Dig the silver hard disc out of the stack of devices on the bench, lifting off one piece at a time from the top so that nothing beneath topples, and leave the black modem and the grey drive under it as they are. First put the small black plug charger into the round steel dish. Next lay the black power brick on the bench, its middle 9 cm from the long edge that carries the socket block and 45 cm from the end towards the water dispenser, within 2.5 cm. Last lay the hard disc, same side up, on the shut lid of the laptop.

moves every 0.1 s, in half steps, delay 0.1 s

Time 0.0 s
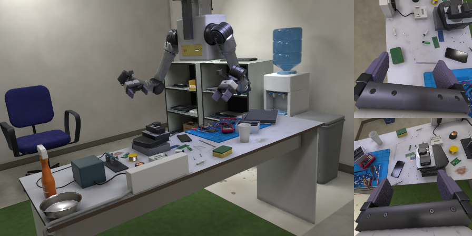C514 R438578719557552436423505436094e454580814 L550582656438569463460513591094e599581747

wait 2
L497500497499500499500
L495500491496500498500
L492502486492500497500
L491502481489500497500e500502492
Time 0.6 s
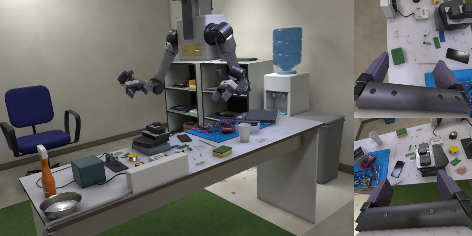C514 R438578719557552436423505436094e454580814 L550582655438569461460515590094e598581747

L488500475486498494500e502504487
L486500470483498491500e498506483
L480498467479500492500e494508481
L477496464475500491500e495508480
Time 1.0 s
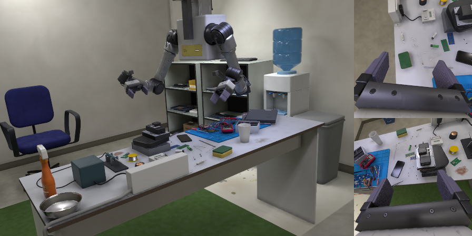C514 R438578719557552436423505436094e454580814 L547582649442567453460527588094e598582744

L473494459472500488500e492508477
L471490456468502486500e491508473
L465486456465504486500e491508473
L459480456461504484500e490510468
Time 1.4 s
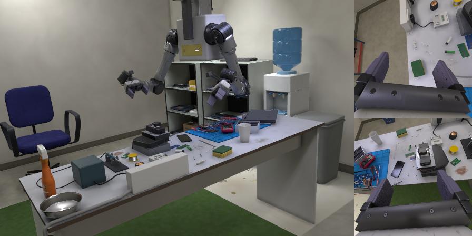C514 R438578719557552436423504436094e454580814 L541581640448560439465550579094e596584738

L455472454455504484500e489510467
L451464458451506483500e489510464
L445458464448508480500e487508463
L436450469444510478500e486506461
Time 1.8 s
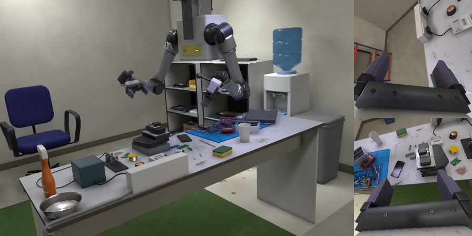C514 R438578719557552436423505436094e454580814 L530574631452543424476578558094e594586731

L429442479439512478500e486506458
L423436490436516478500e487506457
L416432501434518476500e486504456
L409428516429518476500e485502454
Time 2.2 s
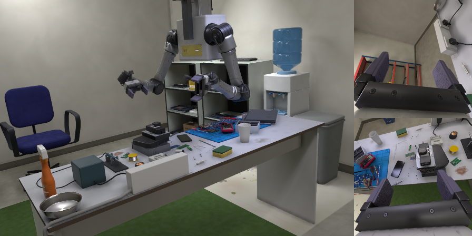C514 R438578719557552436423505436094e454580814 L514561627448513415496598518094e591587722

L404428535425522474500e485502454
L400432554420524473500e486500453
L398438573419526474500e488498451
L396448591416530474500e486496450
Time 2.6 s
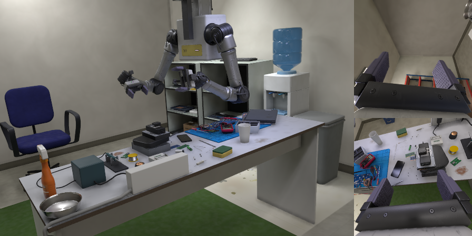C514 R438578719557552436423505436094e454580814 L493546636434478428513591460094e587588712

L398462608412532473500e486494450
L403478625411532471500e488492449
L413500635411534471500
L422522643409538472500e488490449
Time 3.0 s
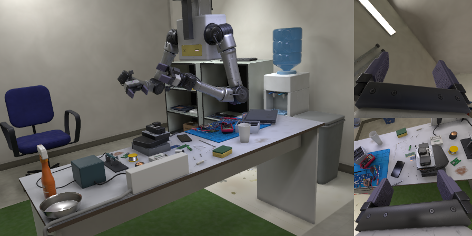C514 R438578719557552436423505436094e454580814 L471539661415458468512543411094e584587701

L434544646408540474500e485490451
L448564647406542472500e484486447
L463580643403544472500e480484443
L477596634402546474500e471480437
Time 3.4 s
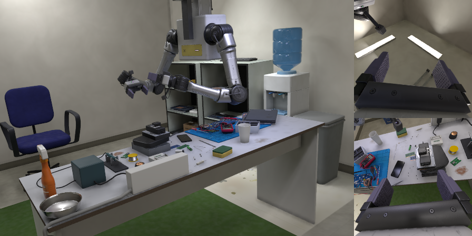C514 R438578719557552436423505436094e454580814 L457550693406474522485474405094e580584691

L488606620400550475500e462474429
L499606596400554478500e452468425
L506596565406552481500e443462424
L510578534417544484500e442458428
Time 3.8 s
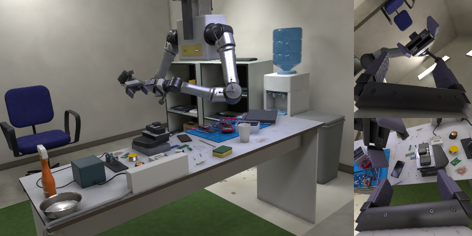C514 R438578719557552436423505436094e454580814 L456572717421521558449425458094e572579677

L511564512427538486500e444456434
L512554492433532486500e447454440
L511548476437528488500e451452444
L511544462440526488500e457450450
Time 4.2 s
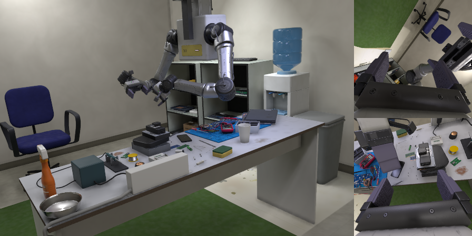C514 R438578719557552436423505436094e454580814 L458586719441560554437424517094e561570662

L510538449442522488500e461450455
L511530441444518489500e466452458
L511524435447514489500e470454462
L510518434449512490500e473454468
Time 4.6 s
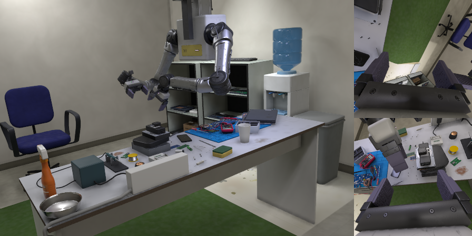C514 R438578719557552436423505436094e454580814 L461595705455585526438449559094e551557650

L508512432454510491500e477456472
L507508434456508491500e481460474
L508504435462506491500e484464477
L506498442466504493500e487466480
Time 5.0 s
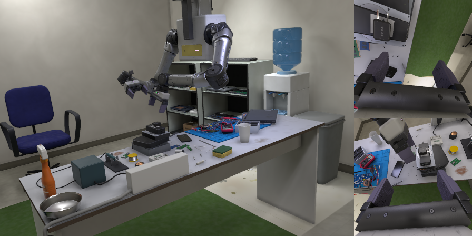C514 R438578719557552436423505436094e454580814 L462597692461592502439473575094e548550646

L505494446469502493500e488468484
L505494452473502495500e491474487
L504496461479502495500e495478488
L505496470483502497500e495484491
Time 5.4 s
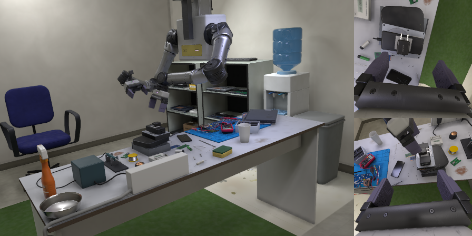C514 R438578719557552436423505436094e454580814 L463596681465592483440492580094e545543642

L504494477487500498500e496486493
L502496487493500498500
L499496493
hold
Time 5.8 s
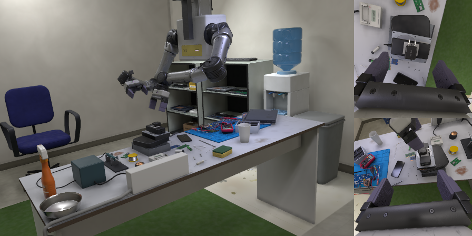C514 R438578719557552436423505436094e454580814 L464595677467591476441500580094e545540640

hold
hold
L500526500499498501468
L500554497
L496574496
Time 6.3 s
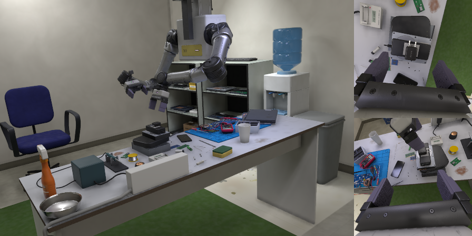C514 R438578719557552436423504436094e454580814 L464597676466591475440500580094e545541641

L489576491499498499500
L486562488499498499460
L488544490500500500460
L493522493501500501460
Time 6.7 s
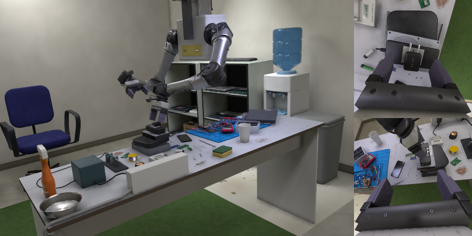C514 R438578719557552436423505436094e454580814 L462612675468591474439501579072e544548645

L497506497500500500460
L499498499500500500460
L499498501500500500460
L500500500500500500464
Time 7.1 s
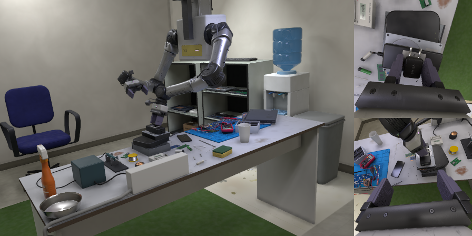C514 R438578719557552436423505436094e454580814 L461615674467591475439500579035e543549646

L500500500
L500488500e499488493
L500470500
L506452486
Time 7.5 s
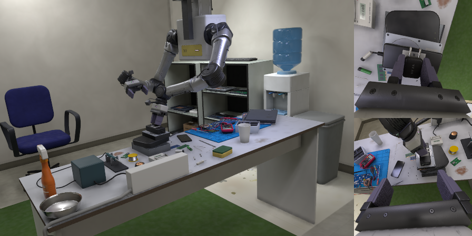C514 R438578719557552436423505436094e454580814 L461614674467591475439500579034e543548645

L518442464500502500500
L533450439500498500500
L546476417500490500500
L552496406500484500500e566466471
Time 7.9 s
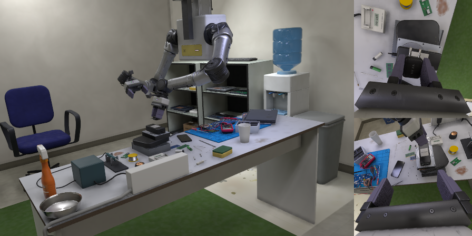C514 R438578719557552436423505436094e454580814 L465603667467591474439500579034e549541640

L555506403500484500500
L553508402500484500500
L555510403500484500500
L553510404500484500500
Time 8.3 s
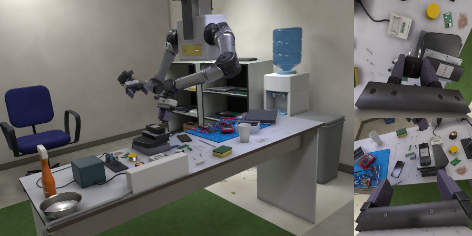C514 R438578719557552436423505436094e454580814 L476603646470591471430500571034e563535635

L552508403500484500500e546474490
L553508402500484500500e541472492
L555508403500484500500e540478496
L553508404500484500500e533482497
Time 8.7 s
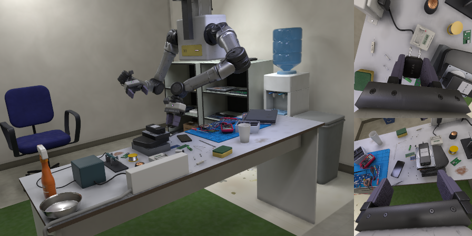C514 R438578719557552436423505436094e454580814 L488606624474591468422500563034e574530633

L552508406497484500500e526484498
L547506413497484500500
L541506427500488500500
L529506452500492500500
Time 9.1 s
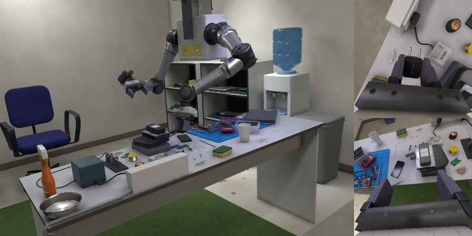C514 R438578719557552436423504436094e454580814 L499607604478591464415500553034e580526633

L514502479
hold
hold
hold
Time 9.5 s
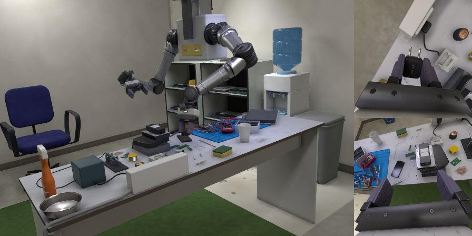C514 R438578719557552436423505436094e454580814 L503608598479591464413500549034e581526633

B502500500
B507500500
B514500500
B522500500
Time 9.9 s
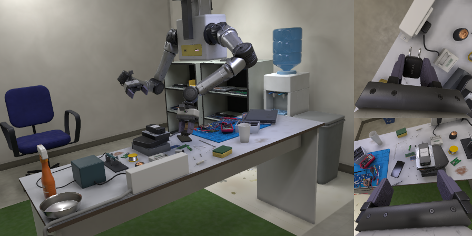C514 R436578718557552436423505436094e451580812 L501608597479591464413500550034e579526631

B530500500
B537500500
B543500500
B549500500
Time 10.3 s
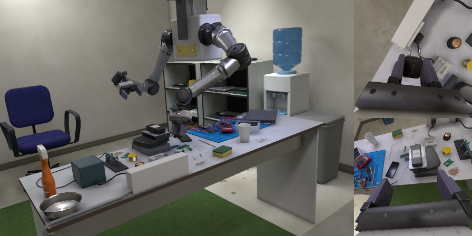C514 R427578711557552436423505436094e443580806 L492608590479591464413500550034e571526625

B554500500
B559500500
B563500499
B567500499
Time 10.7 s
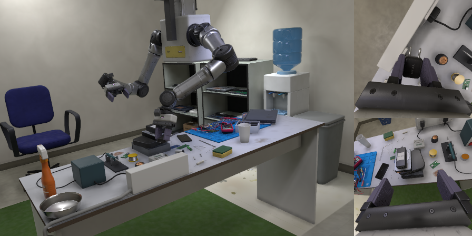C514 R408578698557552436423505436094e424580792 L473608576479591464413500550034e552526611

B569500500
B571500500
B571500500
B571500500
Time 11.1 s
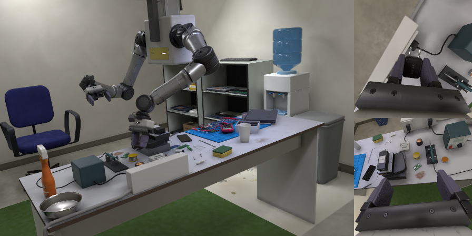C514 R384578680557552436423504436094e400580774 L449608558479591464413500550034e528526593

B570500500
B569500500
B566500500
B563500500
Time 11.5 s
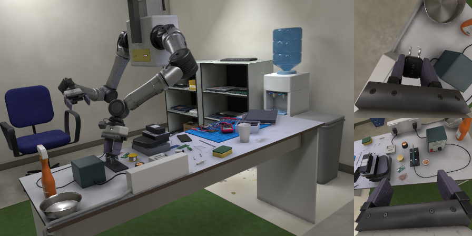C514 R359578661557552436423505436094e376580756 L424608540479591464413500550034e503526575

B559500499
B555500499
B549500500
B543500500
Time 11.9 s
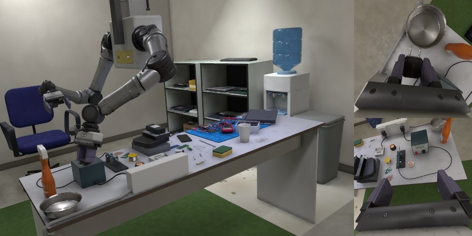C514 R338578646557552436423504436094e355580740 L402608524479591464413500550034e481526559

B537500500
B530500500
B523500500
B515500500
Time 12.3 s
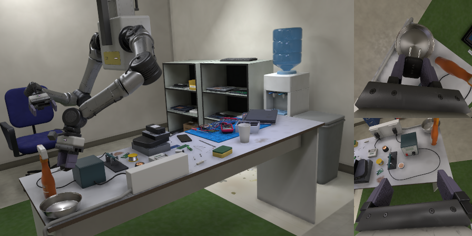C514 R324578636557552436423504436094e341580730 L389608514479591464413500550034e468526549

B508500500
hold
hold
hold
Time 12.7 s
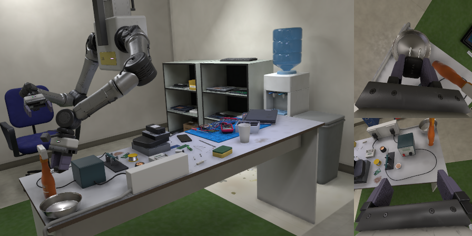C514 R321578634557552436423505436094e338580728 L385608512479591464413500550034e464526546

hold
hold
L499518496
L496540493
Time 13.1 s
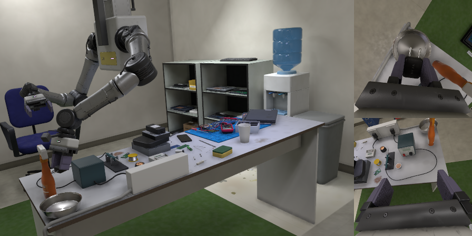C514 R321578634557552436423505436094e338580728 L386608512479591464413500550034e465526547

L492560488
L489574485
L491588484
L491592487
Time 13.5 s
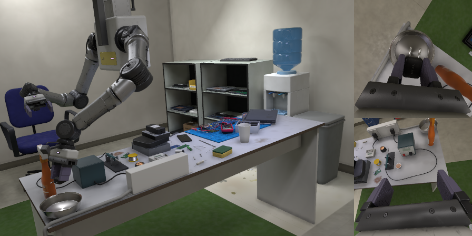C514 R321578634557552436423505436094e338580728 L384620509479591464413500550034e458533548

L495586491
L497574494
L500554497
L500536500500500500521
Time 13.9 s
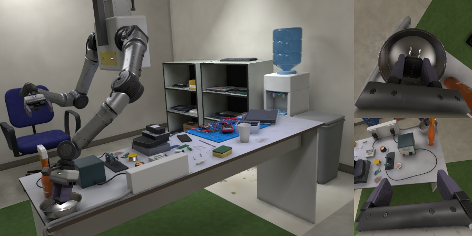C514 R321578634557552436423505436094e338580728 L383639507479591464413500550034e448544554

L500518500
hold
hold
hold
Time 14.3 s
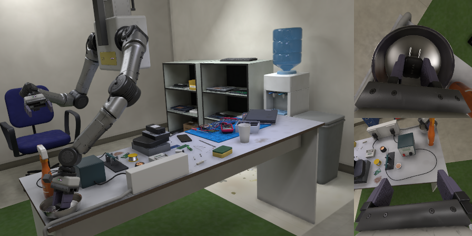C514 R321578634557552436423504436094e338580728 L383643507479591464413500550038e445547556

hold
hold
hold
R499502501498496504500 L505478509e519476485
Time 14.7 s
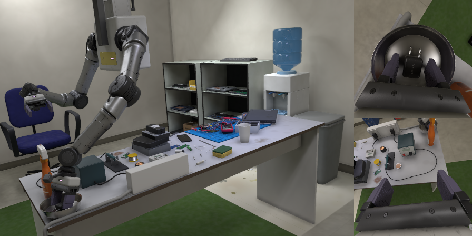C514 R321578634557552436423505436094e338580728 L383644507479591464413500550055e445547556

R496506504498492510500 L512452519e542462475
R496508504498488513500 L519428526
R494510505498486515500 L524418535501502499525
R491512508496484520500 L527422541501514499500
